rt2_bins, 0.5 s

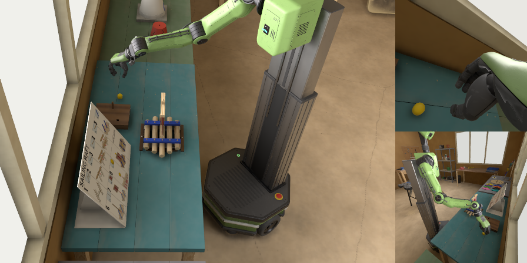R 542 -513 116, -2 -4 -100, 57 -82 2, 32, tips 15 23 124, 23 70 125, 6 70 126, -10 40 66. Base. Camera 1299 987 1482, -45 -52 -72, -81 58 8

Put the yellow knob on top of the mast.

0 144 156 100 136 124 148 170 128 128 128 128 128 128 128 128 128 128 128 128 128 128 128
